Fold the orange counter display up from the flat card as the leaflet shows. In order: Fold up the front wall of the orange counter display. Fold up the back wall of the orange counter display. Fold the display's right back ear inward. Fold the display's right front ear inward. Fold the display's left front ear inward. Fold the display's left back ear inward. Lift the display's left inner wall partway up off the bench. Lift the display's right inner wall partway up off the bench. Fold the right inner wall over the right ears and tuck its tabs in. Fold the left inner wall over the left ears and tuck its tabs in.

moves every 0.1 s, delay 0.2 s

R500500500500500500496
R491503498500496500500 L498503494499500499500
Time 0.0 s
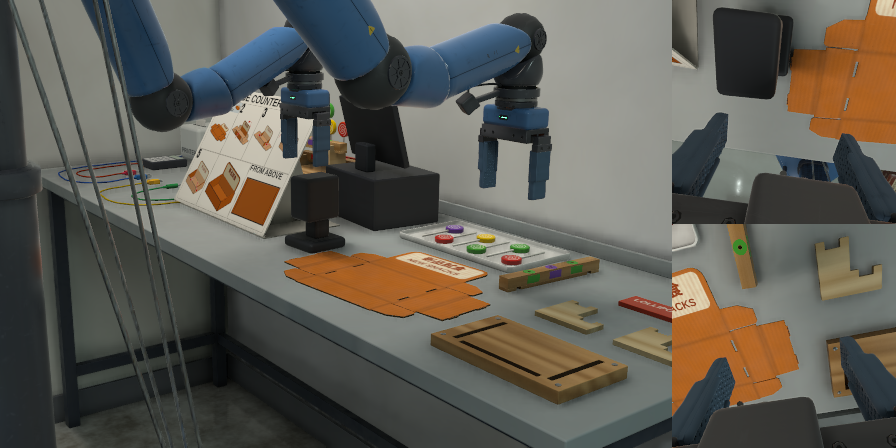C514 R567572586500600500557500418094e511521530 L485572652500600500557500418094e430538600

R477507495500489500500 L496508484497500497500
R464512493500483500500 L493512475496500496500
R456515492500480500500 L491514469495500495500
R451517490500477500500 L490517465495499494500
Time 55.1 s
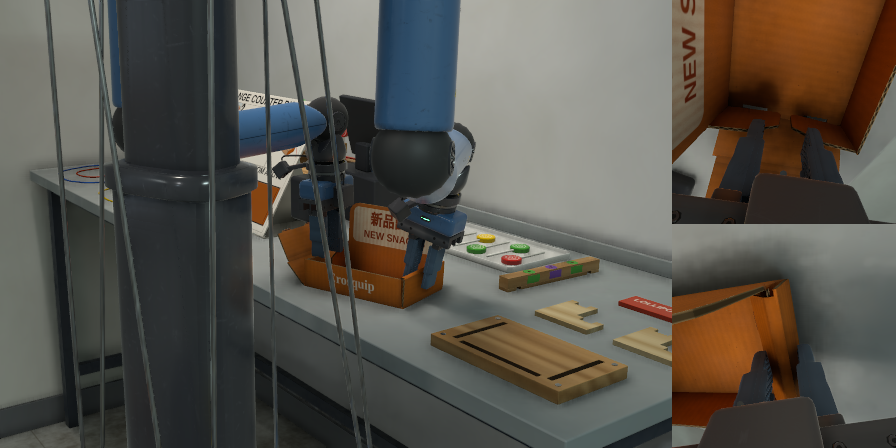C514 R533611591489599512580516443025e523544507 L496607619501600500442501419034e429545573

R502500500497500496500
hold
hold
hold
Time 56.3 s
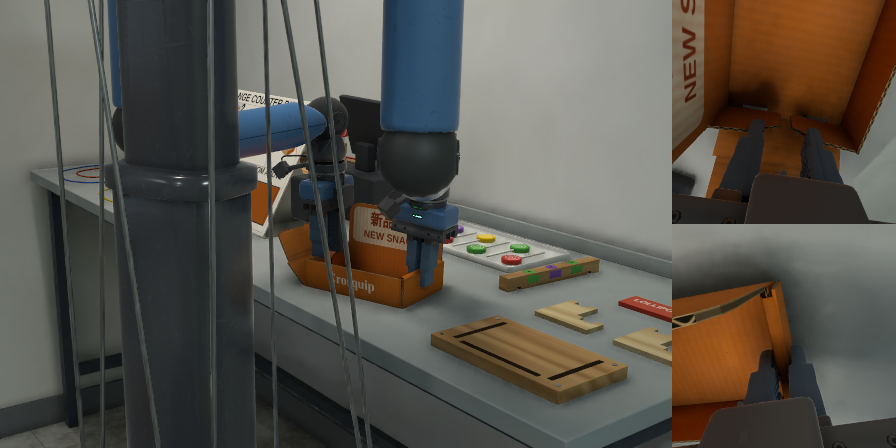C514 R533610591496600507581508442013e524544508 L496607619501600500442501419035e430545573

hold
R501501501
hold
hold
R500501501499500499500
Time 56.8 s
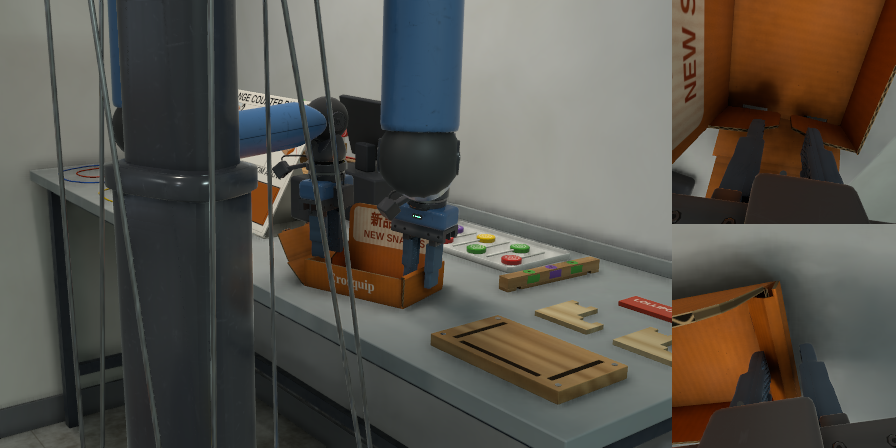C514 R534610591497600508581507442028e524544508 L496607619501600500442501419034e430545573

R500503502498500498500
R499507502497499497500
R499510502497500497478
R500511501498500497500
R501508501
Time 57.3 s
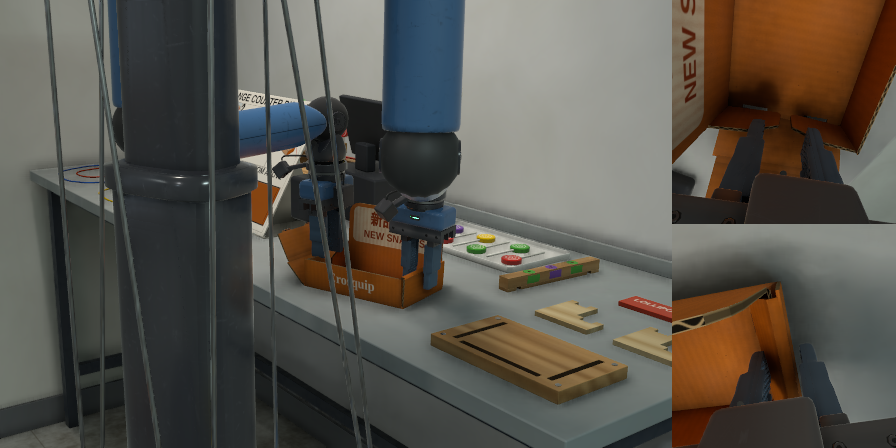C514 R533612591500600505581503442028e525545510 L496607619501600500442501419034e430545573

hold
R502503501
R501503501499500499500
R501502501
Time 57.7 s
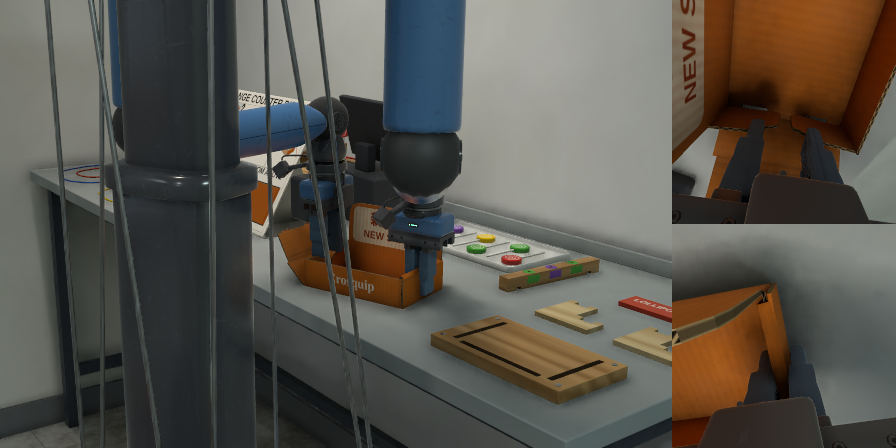C514 R534614591501600504581501442013e525545510 L496606619501600501442501419035e430545573

hold
hold
R501502501499500500521
hold
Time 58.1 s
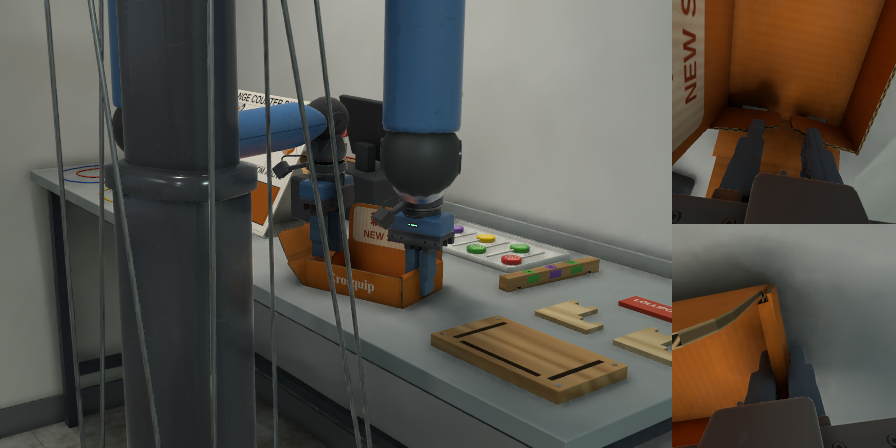C514 R534614591502600503581500442013e525545510 L496607619501600500442501419034e430545573

hold
hold
hold
hold
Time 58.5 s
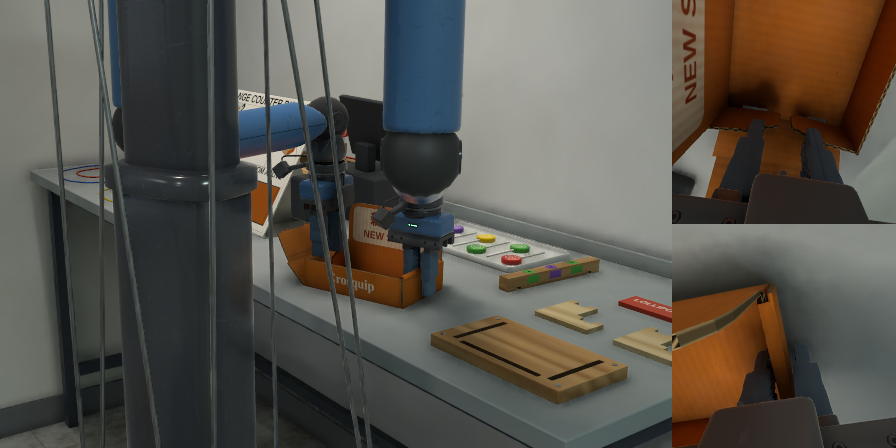C514 R534615591502600503581500442033e525545511 L496607619501600500442501419034e430545573

hold
hold
R501496502
R501488501499500499500
R501479500498500497500
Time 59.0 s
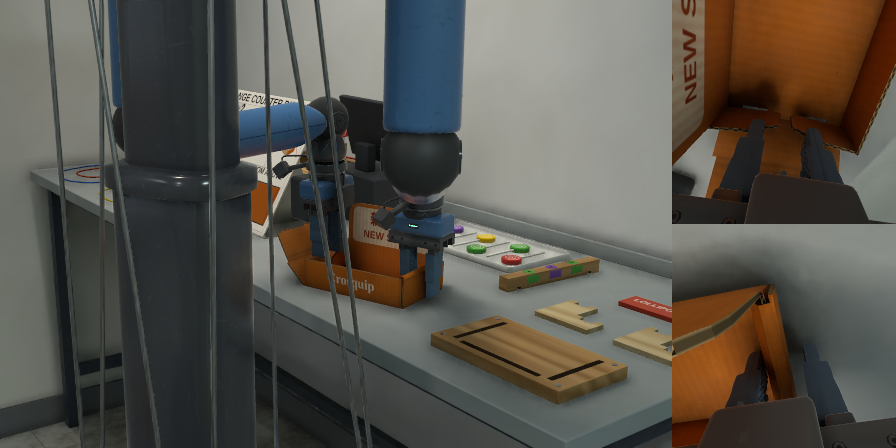C514 R534614591502600503581500442034e525545511 L496607619501600500442501419034e430545573

R502470499498500497500
R506472497498500497500
R511485494498500497500
R510497495
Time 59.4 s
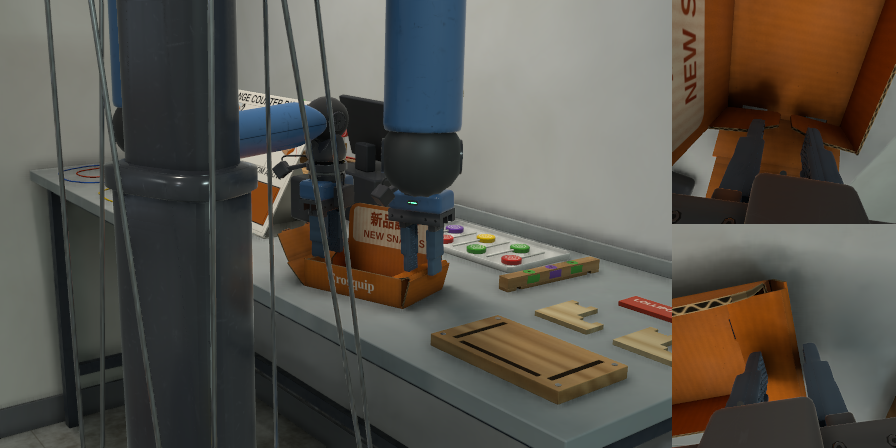C514 R535602590506600501581495442034e525545510 L496607619501600500442501419034e430545573

R505505498
R501511501
R500514501
R500512501
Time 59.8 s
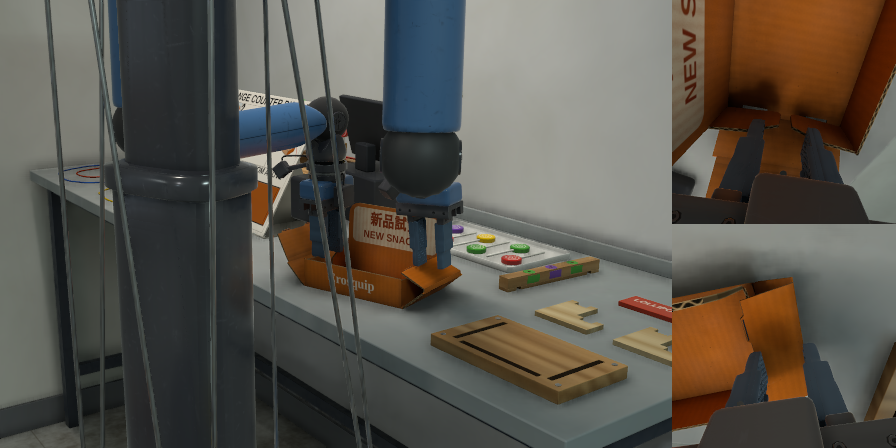C514 R538604588508600500581494442034e525544509 L496607619501600500442501419034e430545573

R501513501
R502514500
R502514500
R502514500498500498500
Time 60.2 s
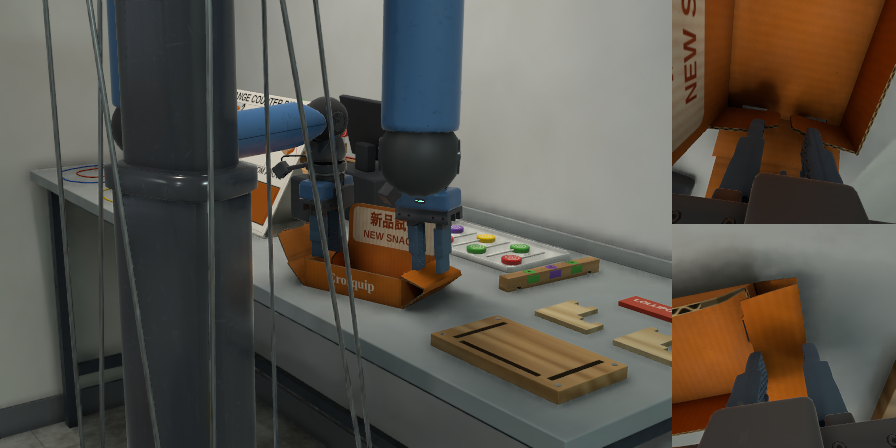C514 R537604588506600500581495442033e525544509 L496607619502600501442501419034e430545573

hold
hold
R505507498503500503505
R507502496507500509500
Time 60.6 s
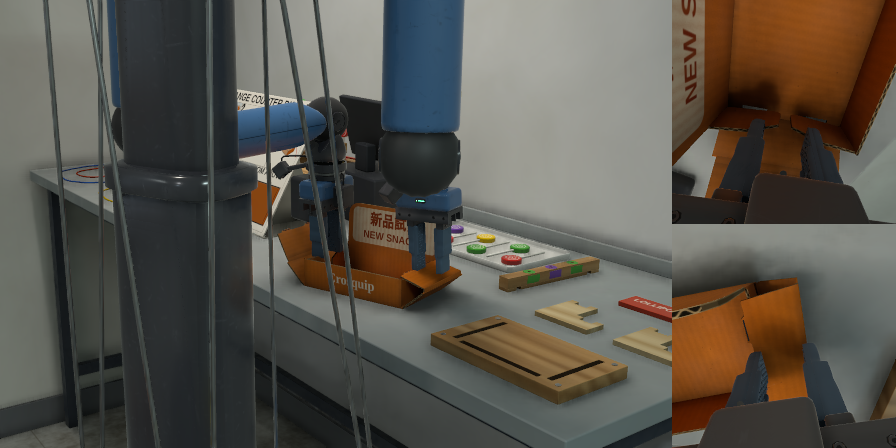C514 R537604588506600500581495442033e525544510 L496607619502600501442501419034e430545573

R508503495511500516500
R507504496516500523500
R504504499519501525500
R500504502518501524500
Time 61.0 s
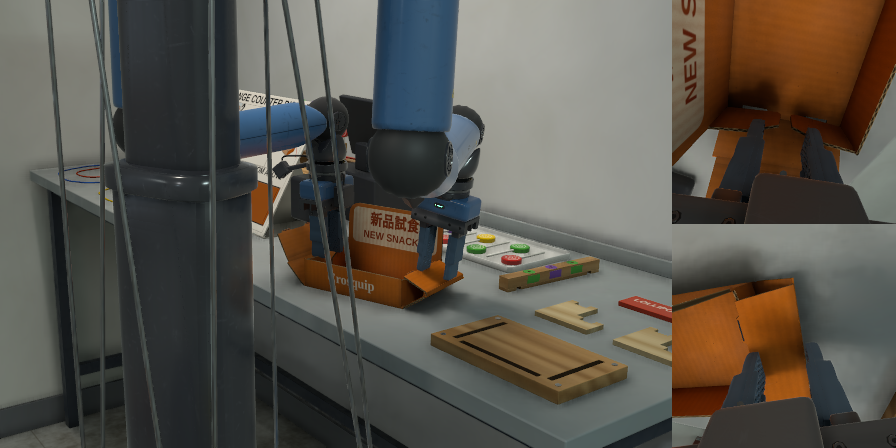C514 R540605586480597517579526444038e518543504 L496607619501600500442501419034e429545573

R492501508513500517500
R484497513507500509500
R481495514503500504500
R481498514501500501495
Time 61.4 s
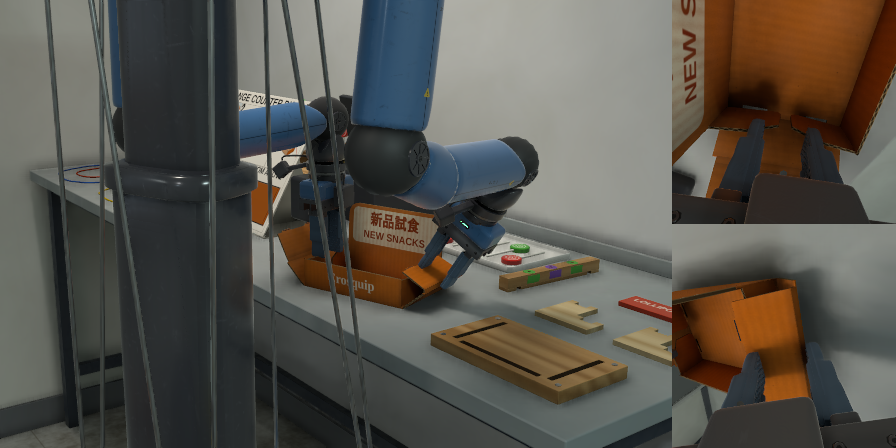C514 R537605588457583536567556452038e514543506 L496606619501600500442501419035e430545573

R486508511497500498500
R492516507495500494491
R496519504493500490500
R500511503491500486489
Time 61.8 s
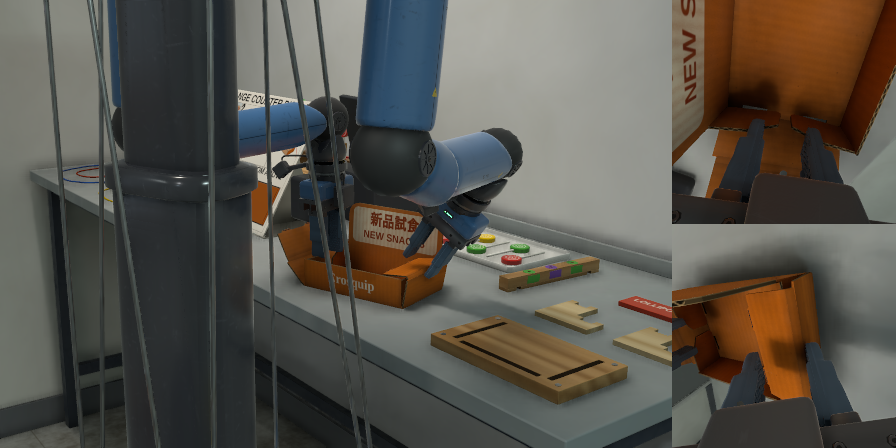C514 R532606592460585533570552450038e517543505 L496607619501600500442501419034e430545573

R501508502490500484500
R502508501489501484497
R503510500489501485490
R503511500489500485490
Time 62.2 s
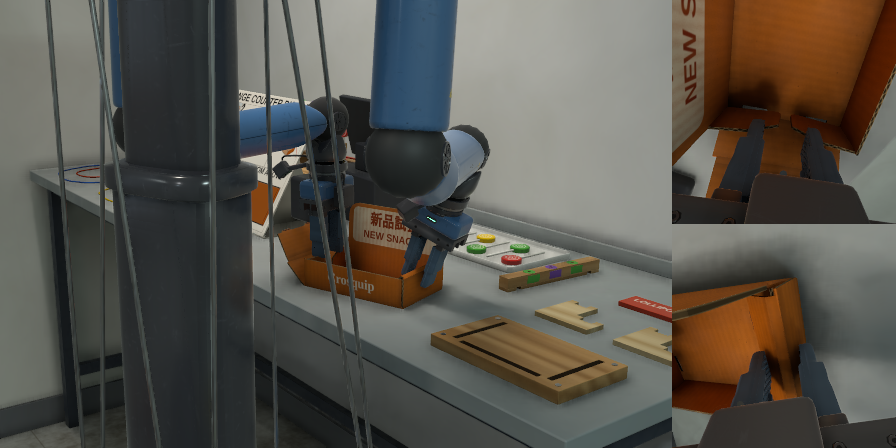C514 R532610592481596519579527444025e521544505 L496607619501600500442501419034e430545573

R501510501491500487491
R500510501493500489500
R500510501495500493500
R500510501
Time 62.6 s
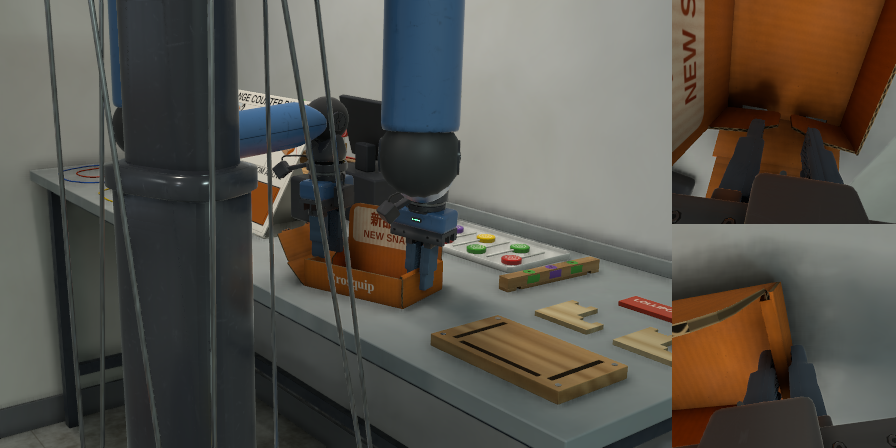C514 R534612591500600505581503442014e525544510 L496607619501600501442501419035e430545573

R500509501498500499495
R501509500
hold
R501509500
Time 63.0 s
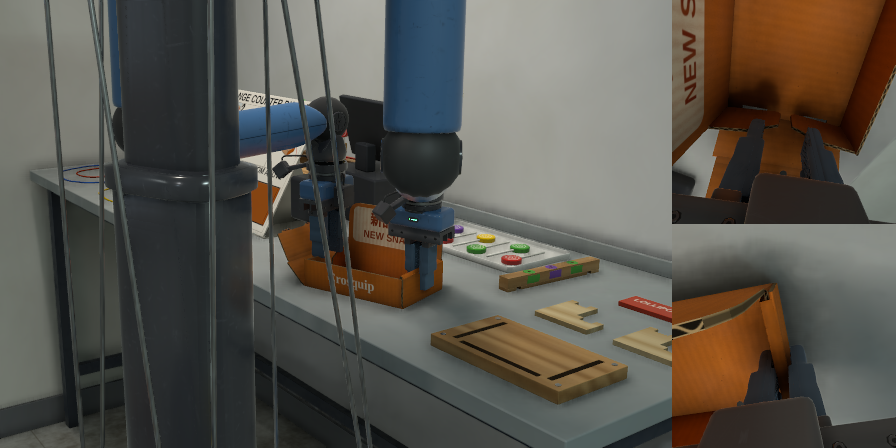C514 R534612591502600504581501442013e525545510 L496607619501600501442501419035e430545573

R501510500
R501511500
R501514500
R501517500
R501518500498500499500
R501518500
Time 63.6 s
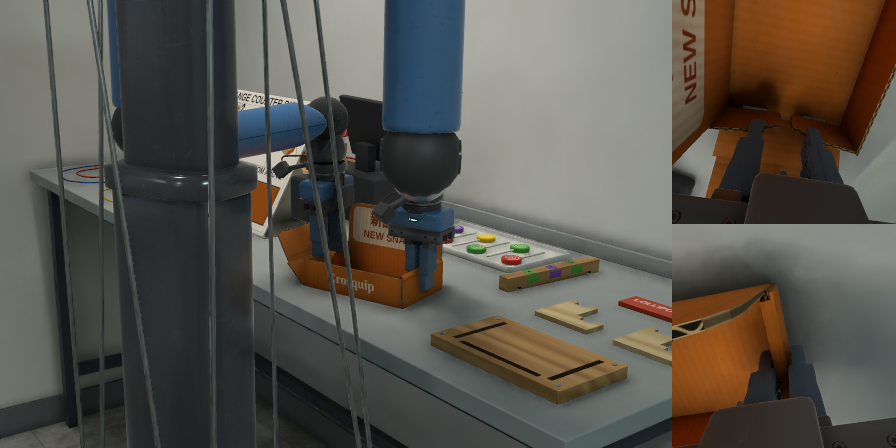C514 R534613591502600504581501442014e525545511 L496607619502600501442502419035e430545573

R501516500498500499500
hold
hold
hold
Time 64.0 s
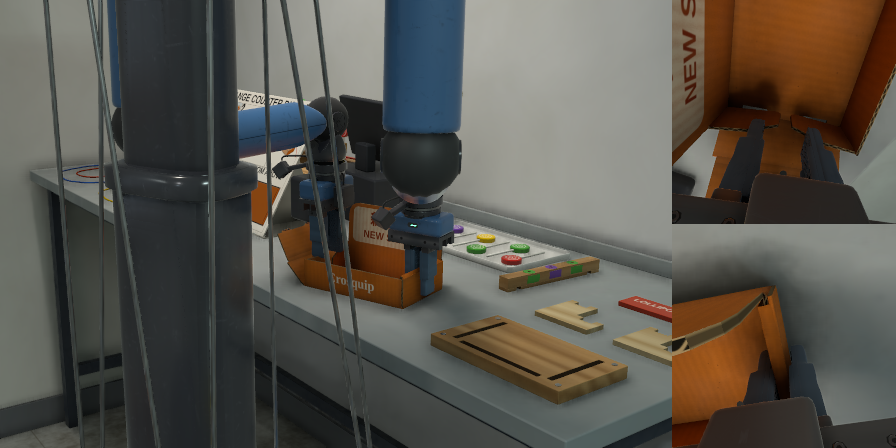C514 R534615591503600503581499442013e525545511 L496607619502600501442501419035e430545573

hold
hold
R501511499497500498500
R501511499496500496500
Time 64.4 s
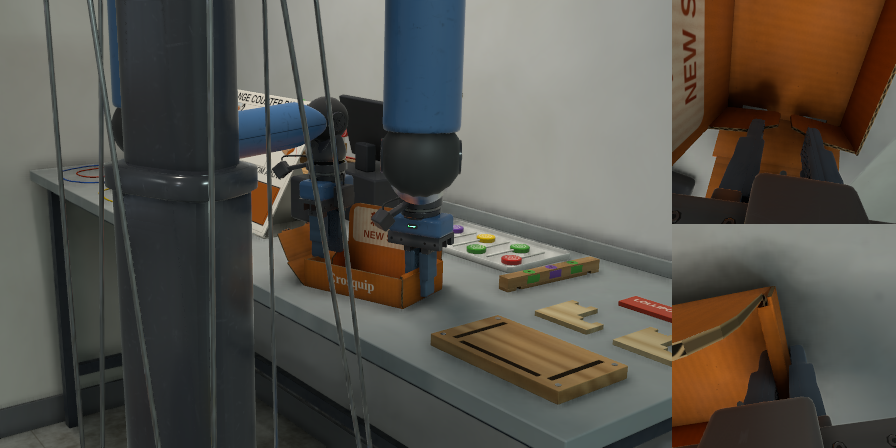C514 R534615591503600503581499442013e525545511 L496607619501600501442501419035e430545573

R501512499496500496500
R501512499496500497500
hold
hold
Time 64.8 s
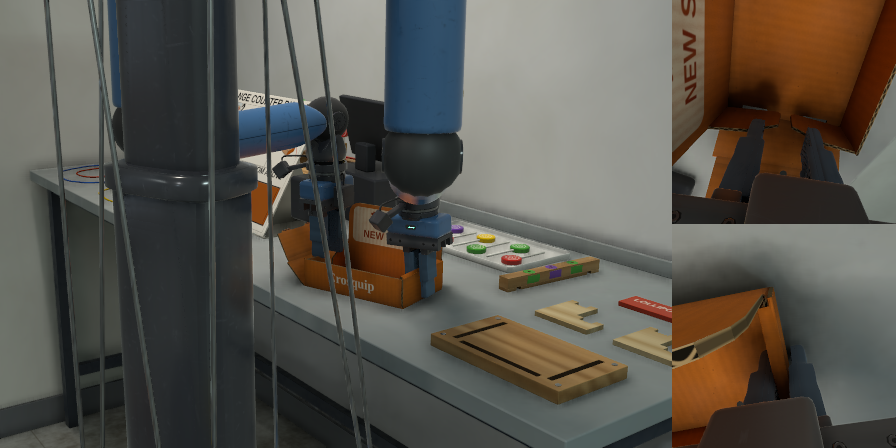C514 R534615591508600500581494442013e525545513 L496607619501600501442501419035e430545573

R500508499498500498510
R501504499497500498503
R500502499497500498500
R500500500497500497500
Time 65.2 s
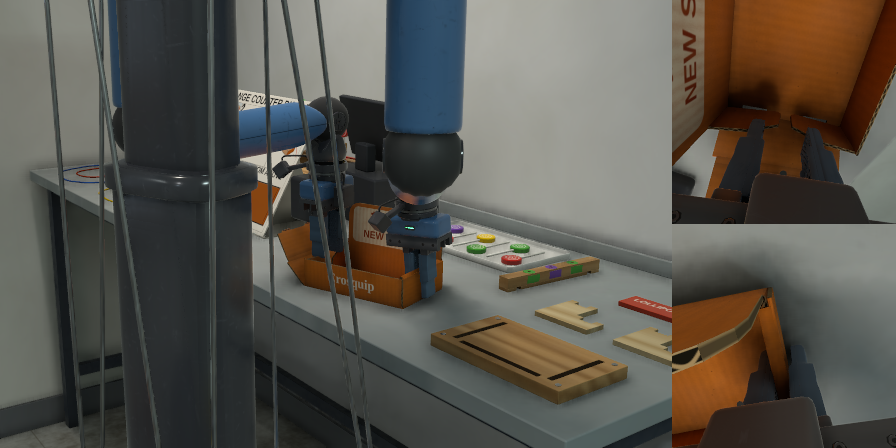C514 R534616591508600500581493442014e525545513 L496607619501600500442501419035e430545573

R501496500496500496500
R500492501497500496486
R500490502498500497500
R500491502499500499500
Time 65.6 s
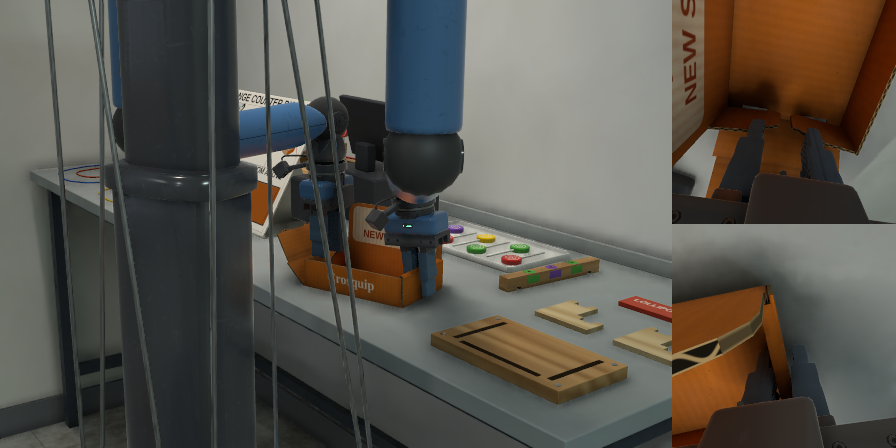C514 R534614590512599496581488442014e526545514 L495606619501600500442501419034e429545573

R501495501501500502500
R501499501503500505495
R501500501504500507500
R502500501505500507500
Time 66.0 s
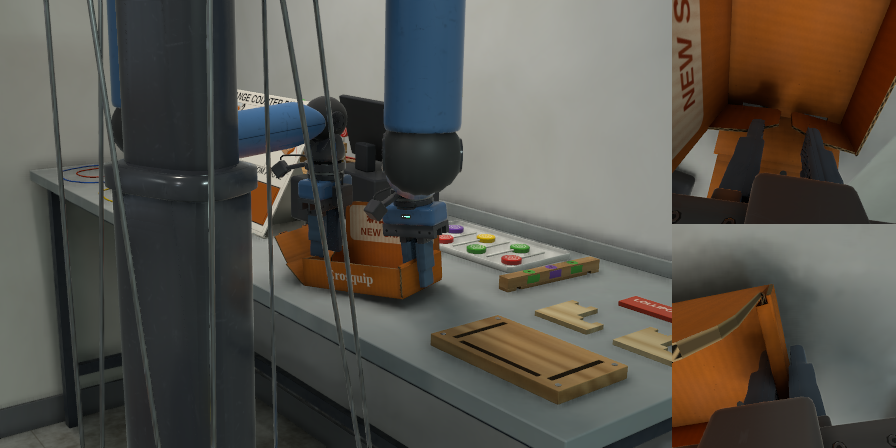C514 R534611591509600498581492442013e525545513 L495606619501600500442501419035e429545573

R502501500504500506500
R502502500
R503505500
R503508500
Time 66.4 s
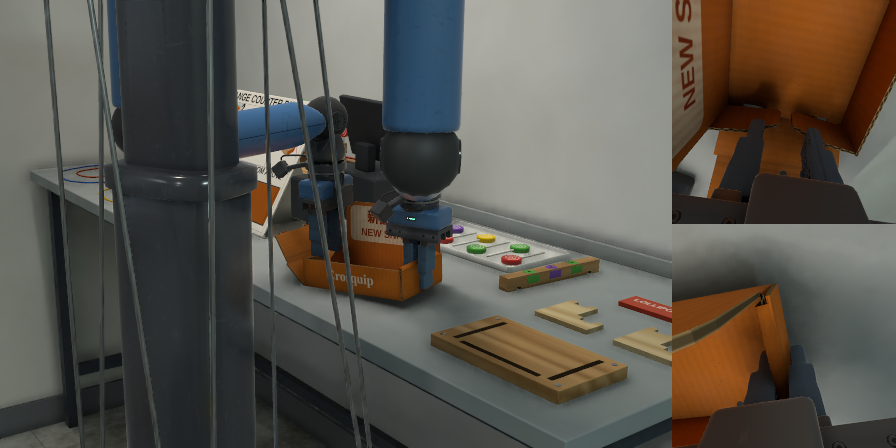C514 R533612591503600503581499442013e525545511 L495606619501600500442501419035e429545573

R502509500
R502508500
R501505500
hold
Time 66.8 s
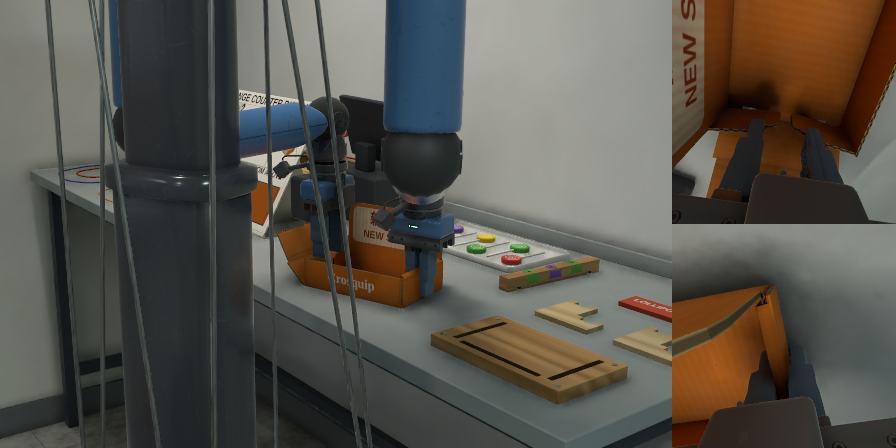C514 R534615591501600504581501442013e525545511 L496607619501600500442501419035e430545573

hold
R501503500500500500510
R501501500499500499504
R501501500499500496500
R501500500501500492500
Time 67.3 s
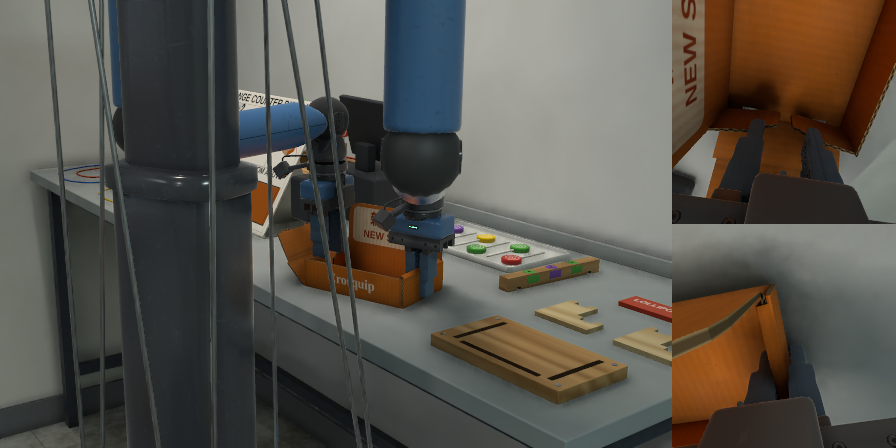C514 R534615591502600503581500442013e525545511 L496607619502600500442501419035e430545573

R499497497509499484500
R497494493518498477493
R496494491523497477500
R494496491523496481500 L497509500500500501466
